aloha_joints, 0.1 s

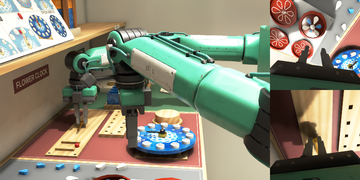R joints 93 4 -96 48 -85 87 -50, 755 -12 33, 0 0 -100, -100 -8 0, 15. L joints 100 66 -86 113 99 -101 -116, 509 352 137, 0 0 -100, 28 -96 0, 36. Torso joints 484. Base. Camera 381 1021 435, 17 -95 -26, -99 -16 -3
[1.749, 1.153, -1.502, 1.978, 1.728, -1.755, -2.021, 0.33, 1.616, 0.066, -1.677, 0.840, -1.475, 1.519, -0.877, 0.13, 0.484, 0.000, 0.000, 0.000]

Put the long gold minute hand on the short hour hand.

[1.749, 1.153, -1.502, 1.978, 1.728, -1.755, -2.021, 0.33, 1.631, 0.108, -1.674, 0.988, -1.467, 1.517, -0.620, 0.00, 0.484, 0.000, 0.000, 0.000]
